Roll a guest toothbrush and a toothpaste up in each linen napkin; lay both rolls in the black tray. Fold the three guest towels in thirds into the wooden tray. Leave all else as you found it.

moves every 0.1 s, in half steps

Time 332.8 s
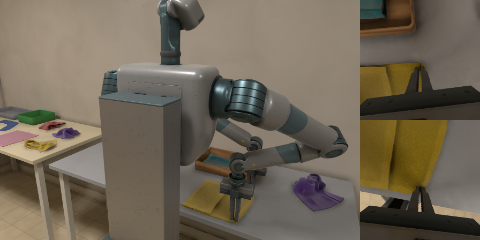C517 R559683488501600500591499458008e636586472 L589683536500600500590500457008e515577557

hold
hold
hold
hold
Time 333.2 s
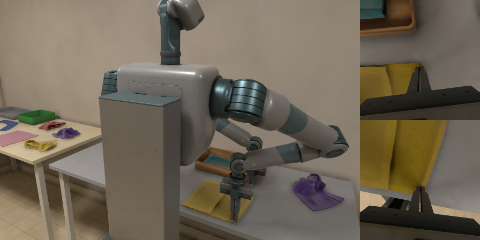C517 R559683488500600500591500458005e636586472 L589683536500600499590500457004e515577557

R496504499498500499490
hold
hold
hold
hold
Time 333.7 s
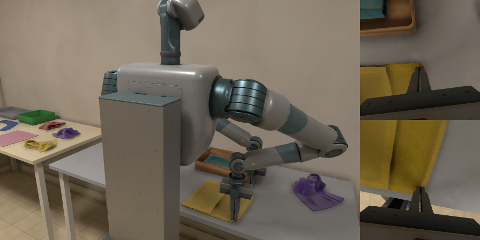C517 R559683488501600500591499458004e636586473 L589683536500600499590500457004e515577557

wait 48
R491494501501502503500 L492492503503500503500
R486482503502502505500 L486478507504500506500
R477466508503500508500 L479462511505500509500
R472452511503500508500 L473450515
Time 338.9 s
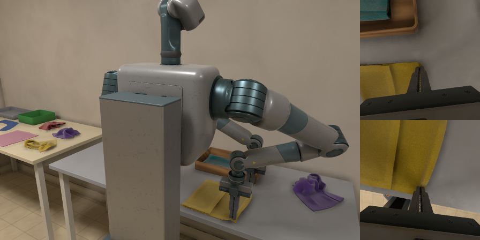C517 R557680489498600501591502458004e636585473 L587680537497600501590503457004e515575558

R469448513e500476526 L470446516
R468448515500500500500 L467448517500500500500
R466452516498500495500 L467448519498500495500
R465454518495500491500 L464450520497500492500
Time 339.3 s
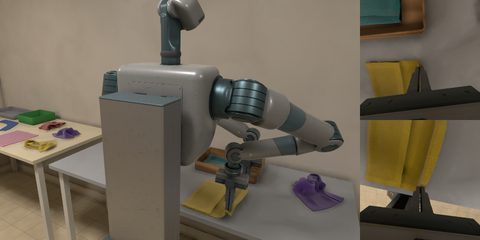C517 R553672492498600501590502457004e635582478 L582672540497600501590503457004e512569565

R463456518493500491500 L463452522496500490500
R462458519494500489500 L461456521494500489500
R460462519494500489500 L461460521494500489500
R460466519494500489500 L460462521494500489500
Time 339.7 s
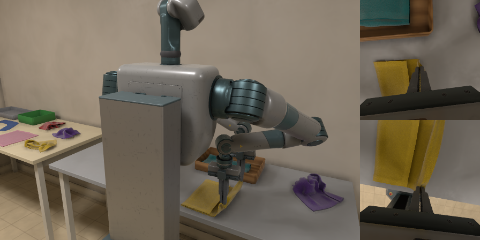C517 R547666495504600498590496457004e628582490 L576665543503600498590496457004e503564574

R460468519494500489500 L461464521494500489500
R460470521494500489500 L461468523494500489500
R457474522494500489500 L459474522494500489500
R457482522494500489500 L456480524494500489500
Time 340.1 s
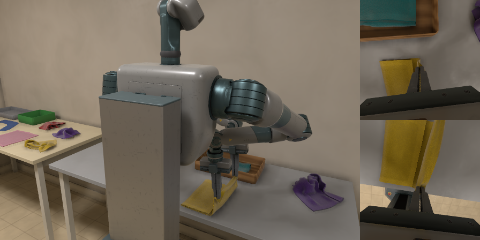C517 R541661499510599495590489458004e618582502 L570661547509599495590489457004e493561581

R454492523494500489500 L454490525494500487500
R454502523494500489500 L453500527494500487500
R452512524494500489500 L452510528494500487500
R451520526494500489500 L450520528496500490500e430512526
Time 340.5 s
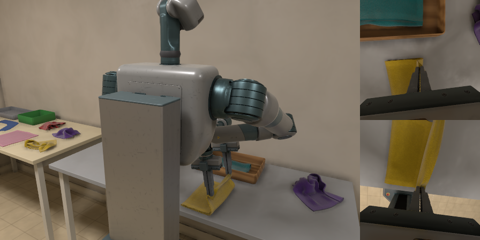C517 R534662503516598491589482458004e607583511 L563661551516598491589482458004e481561587

R448526527494500489500 L450526528496500490500
R449528525494500489500 L450530528496500490500
R451530526496500490500 L450530528494500489500
R451530526496500490500 L450532528494500489500
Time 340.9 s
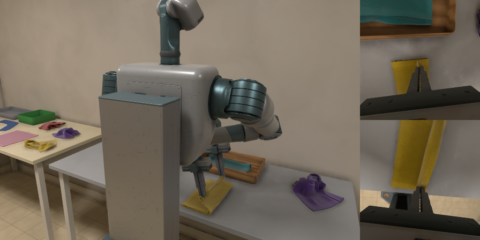C517 R526666507522597488588475459004e595587517 L555666556521597488588476459004e469564590

R451534526496500490500 L451534526494500489500
R454538523494500489500 L454540525494500489500
R460548519494500489500 L460548521494500487500
R466554516496498490500 L467554517496500490500
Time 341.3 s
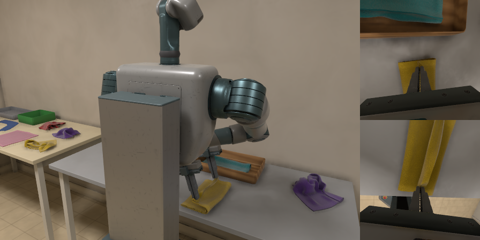C517 R519673512528595484586468460004e583591521 L547673560528595485586469460004e458569592

R477542510 L477542510497500492500
R488526504
hold
R501502496500500500500
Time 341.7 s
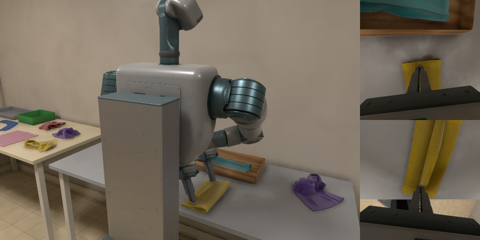C517 R516677513531594484585466461004e578593522 L545677561530594483585466460004e453573591

R501500496
hold
hold
R504498495501500503513 L503498497504500501513
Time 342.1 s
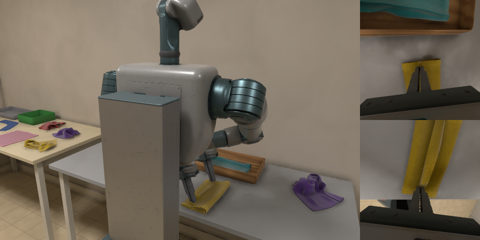C517 R516677513531594484585465460004e577593522 L545677561530594483585466460007e453573591

R509498493502500505530 L509498495505500504529
R514496491505500509500 L515496489505500509500
R520496488506500513517 L520494488507500514517
R520496488509500516500 L520494487509500516500
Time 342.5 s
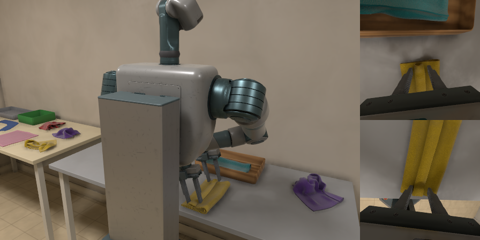C517 R518677512526596486587471460051e582593520 L547677560525596487587471459050e457572591

R520496488510500519500 L518496488510500519500
R514498491513500522500 L513498488512500524500
R511502494513500527500 L508500490515500527500
R510506497516500530500 L506504491518500531500
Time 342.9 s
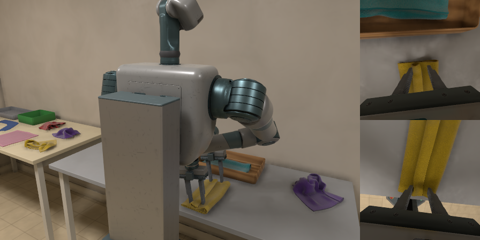C517 R521677511513599493590485458051e593592516 L549677559513599493589486457050e469570589

R508506501517500533500 L502506490519500533500e598484470
R506506502516500530500 L499506491518500531500
R502504505515500527500 L497502492515500527500
R494502509510500519500 L487500495510500519500
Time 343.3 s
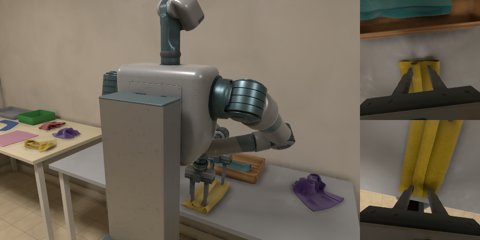C517 R522678511497600502591504458051e605593507 L550678558496600502590505457050e483568584

R486500514507500514500 L478498500506500513500
R475498520 L467498506503500508500
R464498525502500505500 L457498511
R459498527 L453500516503500503500
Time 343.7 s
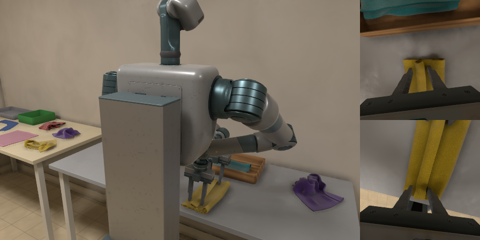C517 R518678515492600504590509458051e606593505 L545678559491600504590510457050e484567584

R455498527501500503500 L450500519
R456498525 L451498520
R454498523 L453496520
R454498523 L455496521
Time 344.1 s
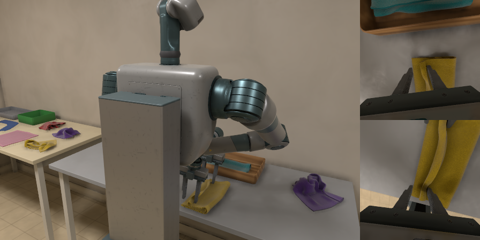C517 R511678519491600504590510458051e600594509 L537678562491599505590511457050e478566587

R455496521 L455494521
R462494519 L463494518
R469492513500502500500 L471492514500498500500
R483488506500506500500 L482488508500494500500
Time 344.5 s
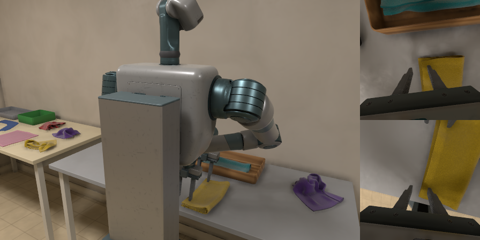C517 R505678522491600504590509458051e594595513 L531677565491599505590510458050e472564589

R492482499501510498503 L492482503500488500503
R500474494499520497500 L502474501499480497500
R501468492499528497500 L506468500497472497503
R502466490500536496500 L508466501498464495500
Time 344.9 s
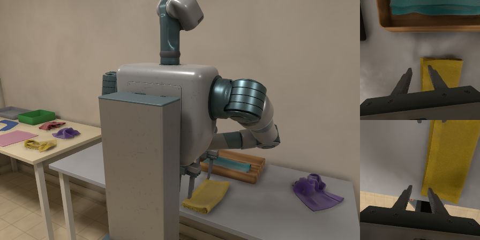C517 R505674521493600504585508448054e593595513 L531673566492600503594509468054e470563590

R503466488498542495503 L508466501498458495500
R503470488498544495500 L507470498497456497500
R504476489500544496500 L508476497497458497500
R506486490500542496500 L508484497498460499500e497498501
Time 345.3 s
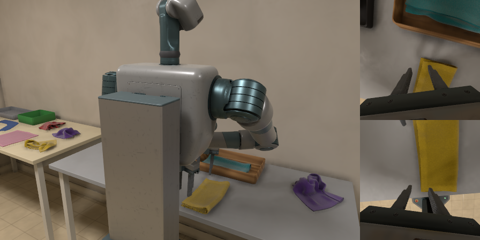C517 R505669520497600505570506429057e592597513 L533669566493600500599506491054e467561591

R508492490501540496500 L509492495498462499503e503502499
R510498491501542498500 L511496494498462499500
R511500489503542499500 L514498493497462501500
R513500488503546499500 L514500491497460501500
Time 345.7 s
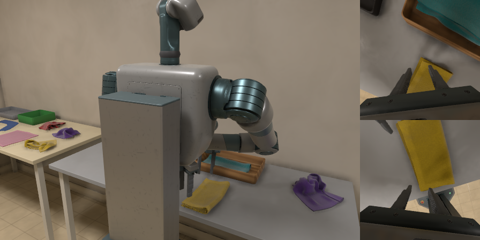C517 R507669519499600506552505415057e592601510 L535669565494600497599507512057e467562591

R516500487503546499500 L515500489497460501500
R516500487503548499500 L518500488499458502500
R518500488504550500500 L520500487499458502500
R519500486504550500500e510520476 L520500487499458504500
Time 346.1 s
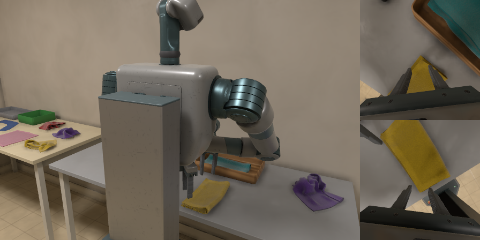C517 R510669517501600507527507404057e592606505 L537669564493600494593508535057e469564590

R521500485504550500503e513504488 L520500487499458504503
R521500485504550500500e514498493 L520500487499458504500
R520500487504550500500e514492497 L522500487499460504500
R520500487504548500500e514492497 L522500487499460504500
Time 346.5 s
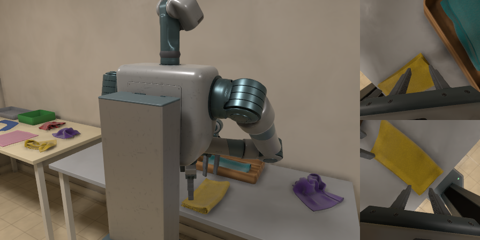C517 R513669515504600509499509400060e594607503 L541669562493599492583511555060e471566589

R520500487506546500500e514496493 L521500485499462504500
R520500487506544500500e516494493 L521500485499464504500
R519502486506542500500e517492496 L520500487499466504500
R518500488506540502500e515494495 L520498487499468504500
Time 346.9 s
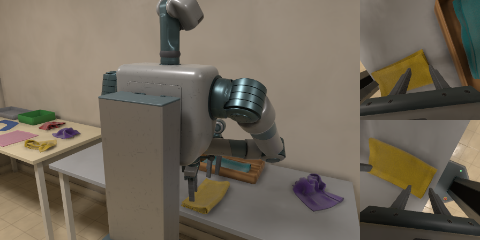C517 R516670513506599511475512404060e596606502 L545669560492599489569513571060e474568588

R516500487504538501500e514492497 L518500488499470504500
R515500489504534501500e513496494 L515500489499472504500
R514500491504530501500e513488501 L513500490499476502500
R512500492504524501500e511486504 L512500492499480502500
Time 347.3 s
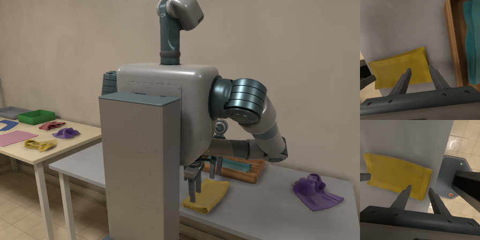C517 R519670511507599512457514411060e598605502 L547670559492599487558515580060e477569586

R509500493504520501503e510484506 L510498491499484502503
R507500494502516501500 L509498495499488502500
L504498495
R501498496500506500500 L501498496500496500500
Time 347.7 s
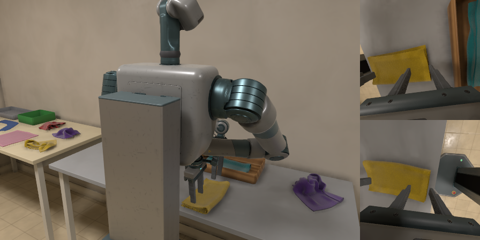C517 R520670511507599513450515415063e599604502 L548670558492599486552516584063e478570586

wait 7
L501498498
hold
hold
hold
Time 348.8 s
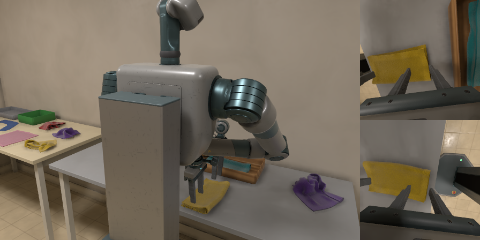C517 R520670511507599513449515415063e599604502 L549670558492599486552516584063e478570586

R501506498 L500506500
R501516498 L500516500
R501530496 L497530501502498501500
R500542496500498500500 L497542501
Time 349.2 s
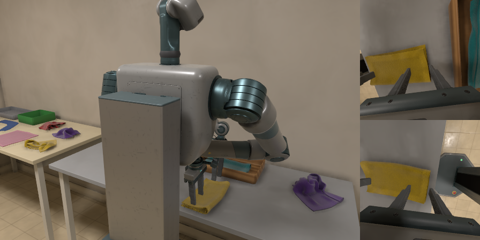C517 R520673511507599512449515415063e599605501 L549673558492599486551516584063e478571585

R500550496 L497548501
R499550497 L497550501500498500500
R501542498 L499542502
R501532498502498501500 L497534501
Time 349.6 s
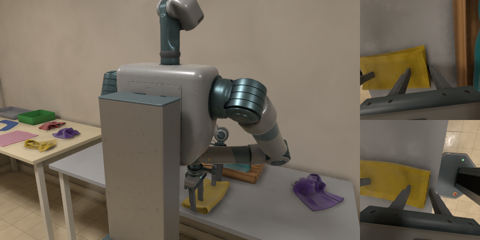C517 R521681510507599513450515415063e599607499 L549681558492599486550516585063e479576583

R501520498 L498520499
hold
hold
hold
R501502503501500498500 L497500497
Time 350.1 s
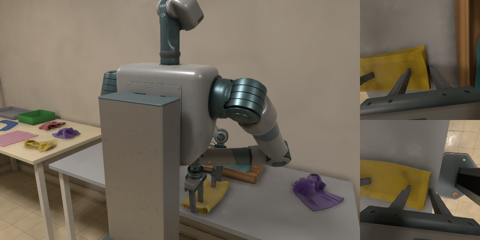C517 R521682510507599513450515415062e600608498 L549682559492599486550516585063e479578582

R502502505501500498495 L496500494497500501495
R504502506503500497500 L495500491
R505502509506500496493 L495500491495500502492
R505500509 L494500489495500502500
